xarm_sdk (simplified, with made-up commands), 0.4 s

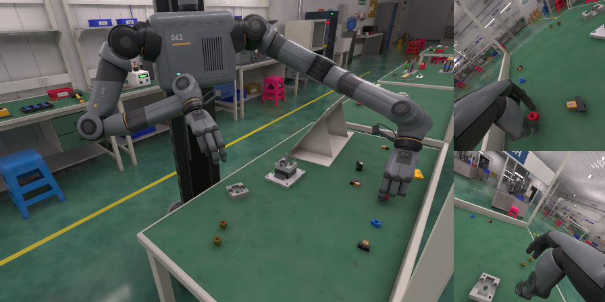R 399 -48 835, 24 14 -96, 97 -11 23, 61, tips 17 8 124, 27 85 125, 6 85 125, -13 40 67. L 609 394 700, 0 -1 -100, -56 83 0, 11, tips 17 -26 123, 25 -65 125, 6 -44 75, -13 -40 67. Base. Camera 994 -232 1163, -84 30 -46, 36 93 -5
right.set_servo_cartesian([399.1, -48.5, 835.1, 166.5, -9.1, 85.9])
right.set_gripper_position(540)
right.move_thumb(16.8, 7.8, 123.6)
right.move_index(27.1, 85.2, 124.8)
right.move_middle(5.6, 85.2, 124.7)
right.move_ring(-13.1, 40.3, 66.5)
left.set_servo_cartesian([609.0, 393.6, 699.9, -179.8, -0.4, -145.9])
left.set_gripper_position(102)
left.move_thumb(16.8, -26.3, 123.5)
left.move_index(25.1, -64.9, 124.8)
left.move_middle(5.6, -43.6, 74.9)
left.move_ring(-13.1, -40.3, 66.6)
base.move(0.0, 0.0, 0.0)

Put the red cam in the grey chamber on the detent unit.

right.set_servo_cartesian([399.3, -48.4, 835.0, 166.5, -9.1, 85.9])
right.set_gripper_position(545)
right.move_thumb(16.7, 7.9, 123.6)
right.move_index(26.6, 85.4, 124.8)
right.move_middle(5.6, 85.4, 124.8)
right.move_ring(-13.3, 40.2, 65.8)
left.set_servo_cartesian([609.2, 393.5, 698.7, -179.7, -0.4, -145.9])
left.set_gripper_position(20)
left.move_thumb(16.8, -32.9, 123.6)
left.move_index(24.9, -57.2, 125.0)
left.move_middle(5.6, -43.6, 75.0)
left.move_ring(-13.0, -40.2, 65.9)
base.move(-0.2, 0.0, 0.0)
